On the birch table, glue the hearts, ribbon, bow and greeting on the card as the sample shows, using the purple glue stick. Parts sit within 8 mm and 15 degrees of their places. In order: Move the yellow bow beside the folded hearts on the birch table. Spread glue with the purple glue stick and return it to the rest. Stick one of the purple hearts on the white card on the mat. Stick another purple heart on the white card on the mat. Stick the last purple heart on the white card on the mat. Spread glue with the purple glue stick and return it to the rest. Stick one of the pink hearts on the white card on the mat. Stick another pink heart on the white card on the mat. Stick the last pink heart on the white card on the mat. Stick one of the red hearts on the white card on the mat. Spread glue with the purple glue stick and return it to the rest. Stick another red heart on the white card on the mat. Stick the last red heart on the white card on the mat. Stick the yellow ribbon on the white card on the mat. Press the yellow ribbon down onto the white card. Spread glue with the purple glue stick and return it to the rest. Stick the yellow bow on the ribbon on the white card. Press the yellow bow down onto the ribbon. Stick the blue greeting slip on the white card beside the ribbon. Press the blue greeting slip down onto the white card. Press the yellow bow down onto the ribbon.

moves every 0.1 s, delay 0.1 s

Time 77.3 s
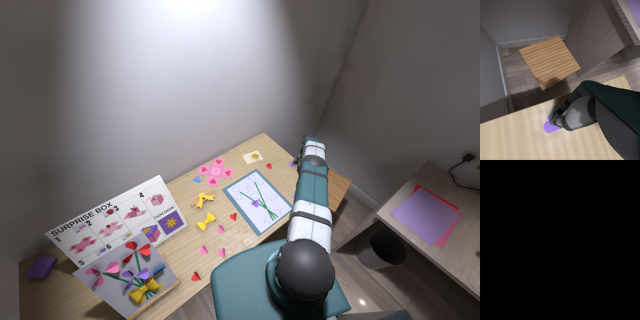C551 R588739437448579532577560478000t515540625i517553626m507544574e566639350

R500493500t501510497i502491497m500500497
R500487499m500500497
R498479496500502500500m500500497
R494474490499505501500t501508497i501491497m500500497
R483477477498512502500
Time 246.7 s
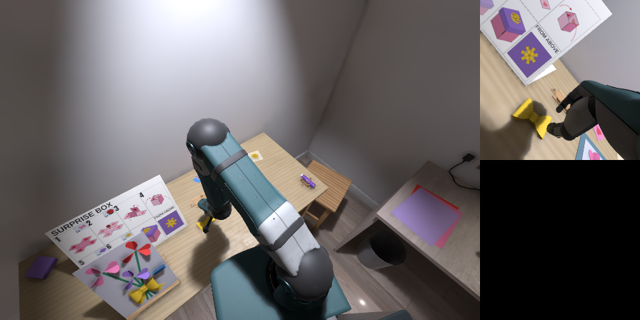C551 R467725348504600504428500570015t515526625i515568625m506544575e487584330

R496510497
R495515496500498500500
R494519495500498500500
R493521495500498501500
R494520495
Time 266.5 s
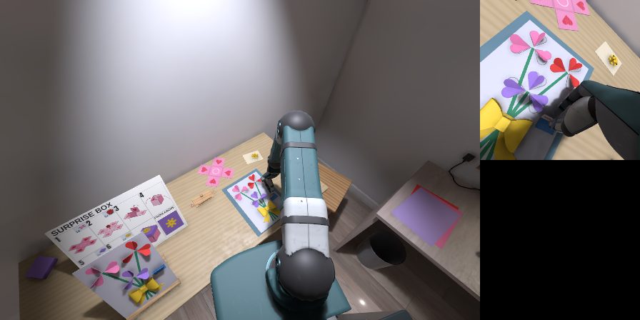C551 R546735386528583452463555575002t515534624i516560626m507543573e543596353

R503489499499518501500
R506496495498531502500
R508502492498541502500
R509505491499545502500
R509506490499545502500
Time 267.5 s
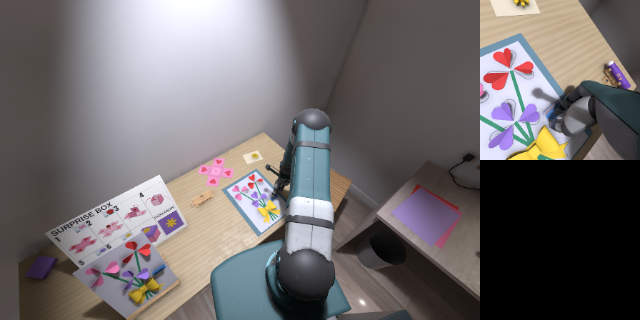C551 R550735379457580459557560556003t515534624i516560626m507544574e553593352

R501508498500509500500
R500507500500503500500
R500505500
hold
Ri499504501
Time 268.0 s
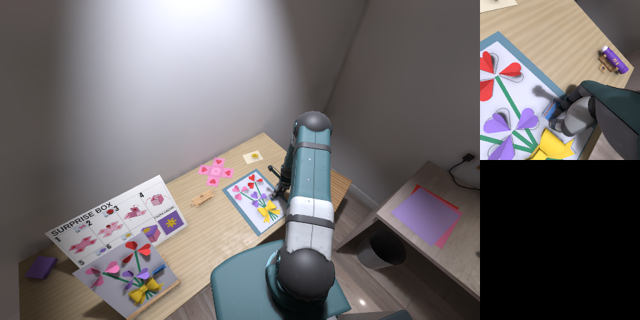C551 R550738378452580465564560548001t515534624i516556625m507544574e554595352

hold
Ri499506501
hold
Ri499507502
hold
Ri499508502
hold
Ri498509502
R499501499
R499499499i498510502
R499493499i498510502
R500484500i498509502
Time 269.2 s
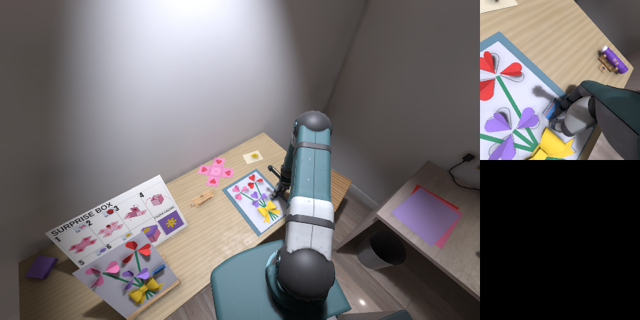C551 R550737378452580465564560548003t515534624i516560625m507544574e554595352

R500477500500496500500i499504501
R498473499500489500500i501496499
R496478498500479500500i501493499
R494488497499468500500
R493497495499459500500
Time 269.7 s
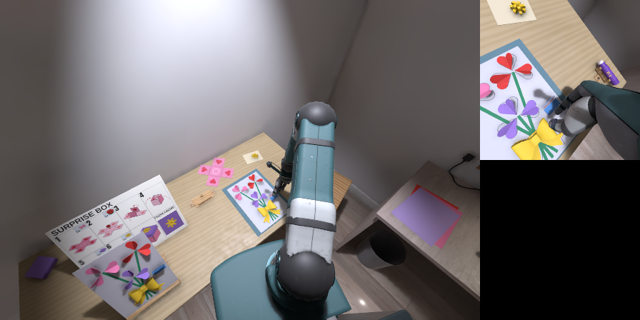C551 R550727377461580455552559561004t515534624i515561626m507544574e553585349

R492501494500454500500
R491503493500452500500
R491503492500451500500
R491503492500451500500
R491503491500451500500
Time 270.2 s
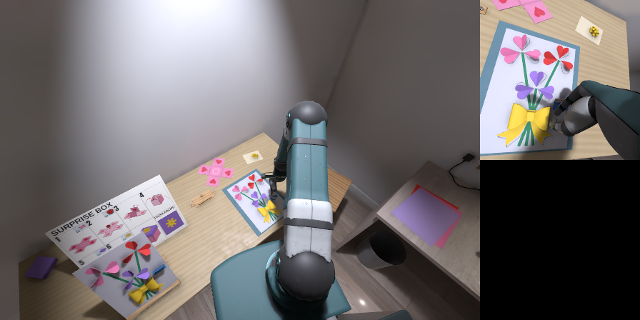C551 R547727373508580441489560580003t515534624i516560626m507544574e547586350

R491503490499452500500
R492502489499452500500
R492502489500451500500
R493503488500451500500
R494503488500452500500
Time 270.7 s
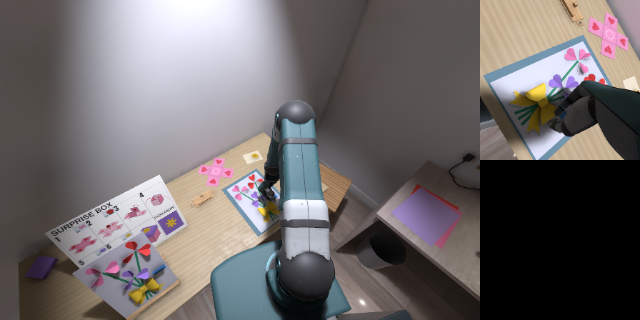C551 R544729369551580469432560542003t515534624i516560626m507544574e540585350

R494503488500452500500
R495502487500453500500
R496502488499455500500
R497502490499462500500
R498502493500472500500
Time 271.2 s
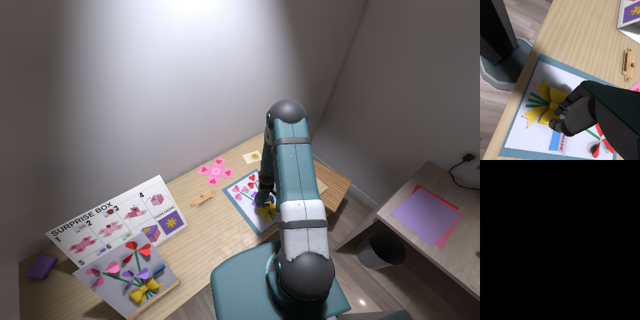C551 R542730364558580518424560477003t515534624i516560626m507544574e534584349

R499501496500483500500
hold
hold
hold
R500502500500500500500
R499505500
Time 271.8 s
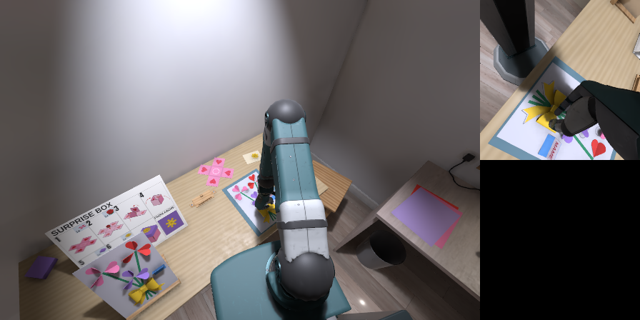C551 R541730363553580529430560461003t515534624i516560626m507544574e533584349

R499510501
R499513501
R499511501
R499507500
Ri500501500
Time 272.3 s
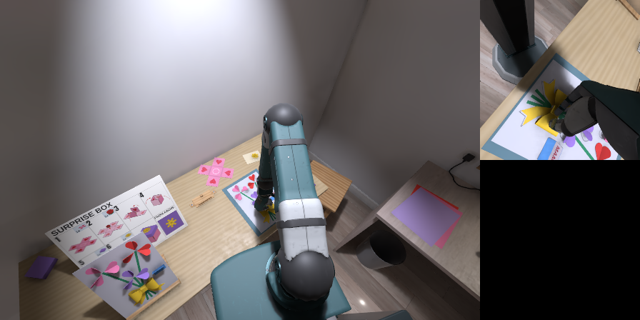C551 R541735363553580529430560461002t515534624i516559626m507544574e532588351

hold
Ri499504501
R501501500i499505501
hold
Ri499506501
R501501501
R502501501i499507502
R502502502
Ri499507502
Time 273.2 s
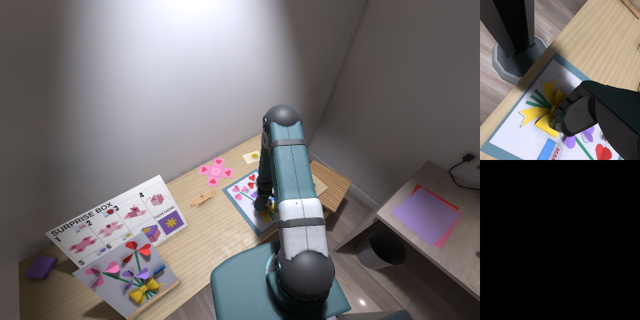C551 R541736364553580529430560461001t515534624i516557624m507544574e532589351

Ri499508502
hold
Ri498509502
hold
Ri498510502
hold
Ri498511502
Ri498511503
hold
Ri498512503
hold
hold
Ri498513502
hold
Ri497514502
Ri497514503
hold
Ri497515503
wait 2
Ri497516502
hold
R500502502
R500502503i497516503
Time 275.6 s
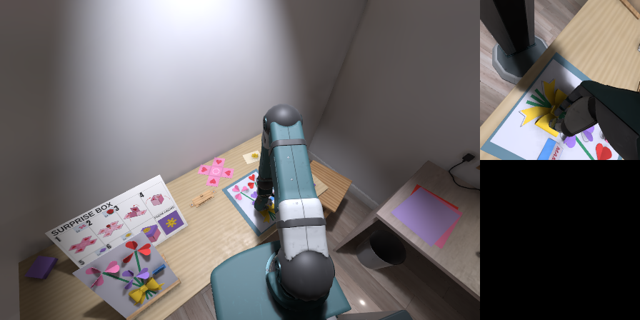C551 R541735364553580529430560461002t515534624i516558625m507544574e533589352

R499502504i497516503
R498502504501499500500i497516503
R498503505
hold
hold
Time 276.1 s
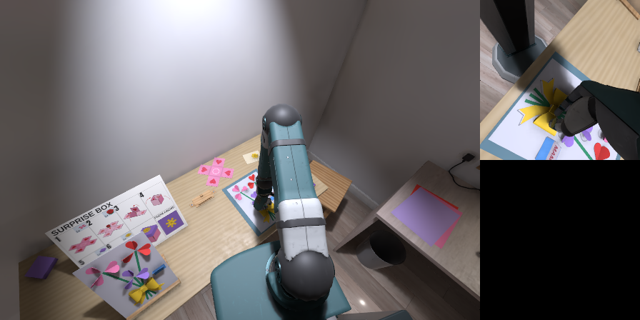C551 R540735365552580530431560460002t515534624i516559626m507544574e532589352

R500503503
hold
Ri497516502
hold
Ri497516502
R501503502500500500500
hold
R500501502
R500498501
R498494499500499500500
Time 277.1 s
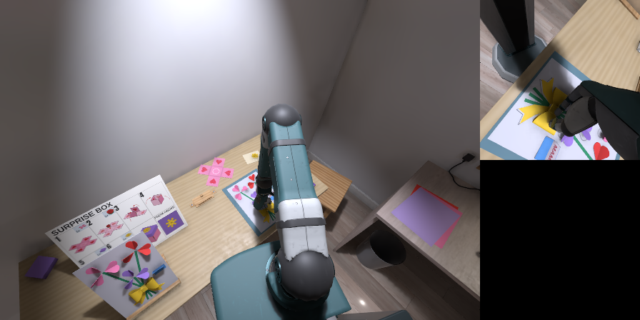C551 R540735365552580529431560460003t515534624i515560626m507544574e532588351

R495491494500498500500
R488493486500496500500i499507500
R482496480500493500500i500497499
R480501479500492500500i502488498
R482504481500493500500i502488498
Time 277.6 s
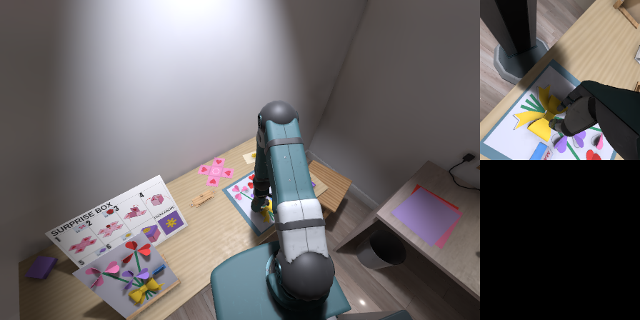C551 R535732360550580533433560456009t515534624i514572627m507544574e528585349

R489508487500496500500i501491499
R495511494500498500500
R499511499i500498500
R500509500
hold
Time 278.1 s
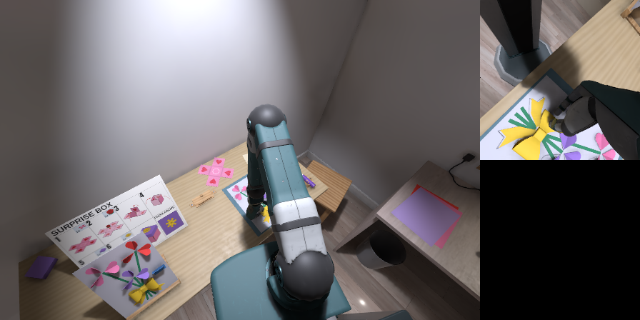C551 R530736355548580536436560452003t515534624i515560626m507544574e522588349

hold
hold
hold
R501501501
R502501502500501500500
R503501502
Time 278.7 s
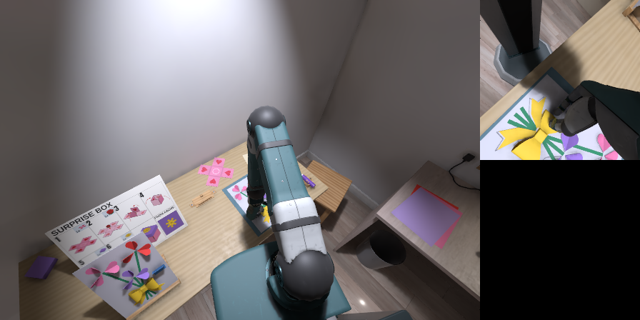C551 R530737355548580536436560452003t515534624i516560626m507544574e522590350

R503500502500501500500
R503500502500501500500
hold
hold
hold
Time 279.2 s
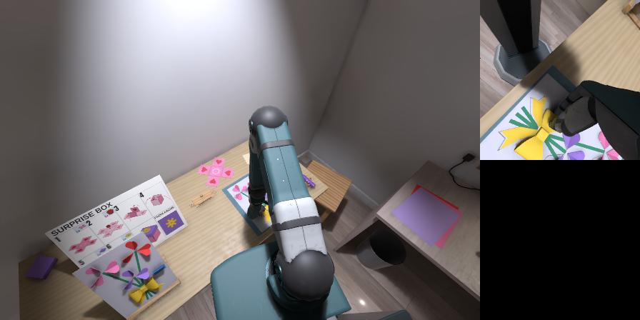C551 R532737356549580535435560453003t515534624i516560626m507544574e523590350

R500499500
R499497500
R499491499
R498484498
R498477499500499500500
R499473499
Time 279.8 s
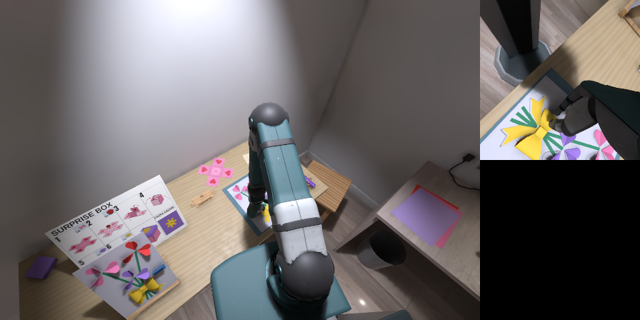C551 R531732355549580536436560453003t515534624i516560626m507544574e523586349

R500477499
R500484500
R500492500
hold
hold
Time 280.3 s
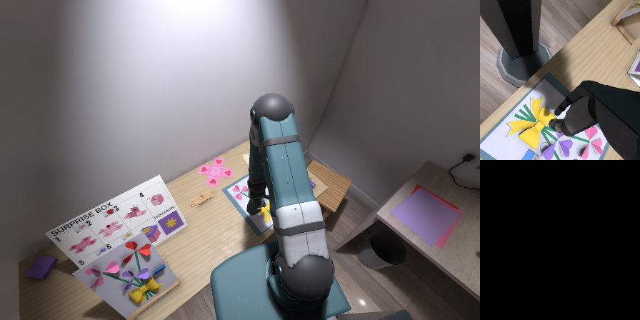C551 R531724355548580536436560452002t515534624i516560626m507544574e523577344

hold
R499495498501503500500t500488500i500512500
R496488493501506500500t500476500i499524500
R491473484502514501500t500466500i499534500
R487458475504521502500t500465499i500535498
R484448470505526503500
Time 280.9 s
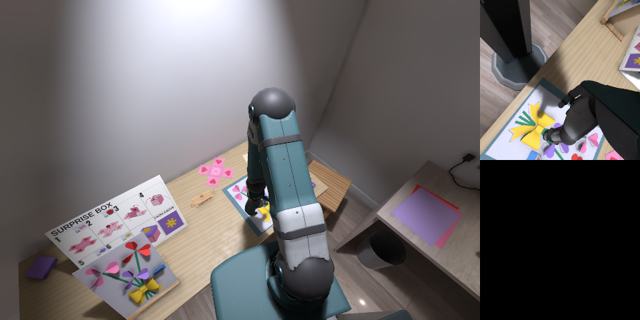C551 R528716350552579531429561464044t515507625i514589626m507544574e522571340

R484447468504527503500t500487498
R487457474503522503500
R491470482502515503500
R496485491501508501500
R498495497
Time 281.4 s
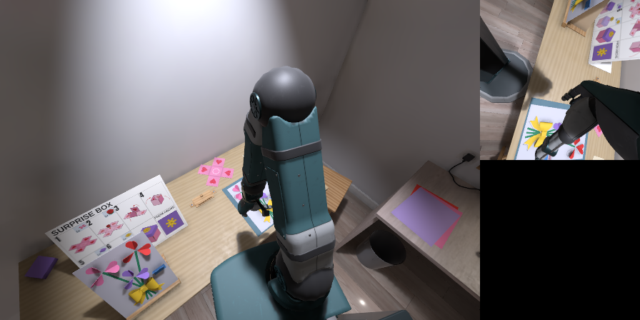C551 R522694337557581516418558496071t515488623i515605624m507544574e522549318

R500500500499501500500
R500500501
hold
hold
hold
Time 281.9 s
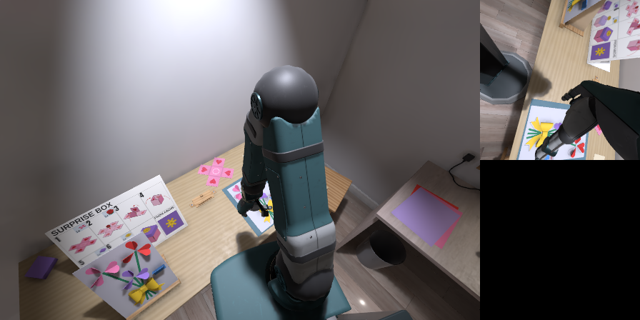C551 R522693337557581514418558497071t515488623i515605624m507544574e522548316

hold
hold
hold
hold
hold
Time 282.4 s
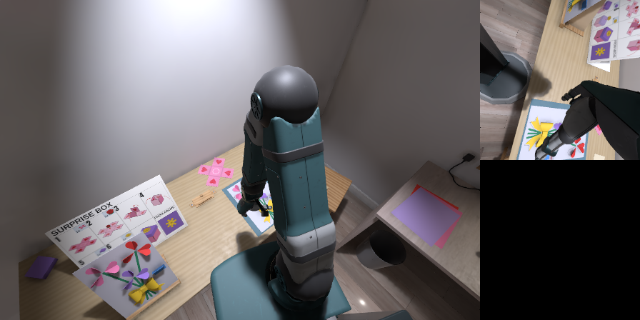C551 R522693337557581514418558497071t515488623i515605624m507544574e522548316

done
